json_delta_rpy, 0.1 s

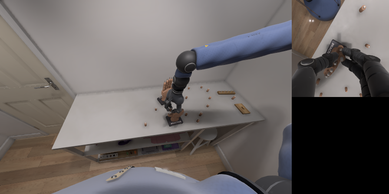R 531 -164 1042, 1 -1 -100, 76 65 0, 6, tips 0 -16 176, 15 13 179, -15 13 178. Base. Camera 135 -3 1609, 67 3 -75, 4 -100 0

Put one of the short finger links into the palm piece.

{"arm": {"position": {"x": -1.1, "y": 0.0, "z": -4.1}, "rotation": {"roll": 0.5, "pitch": 0.5, "yaw": 0.0}, "grip": 0.00}}
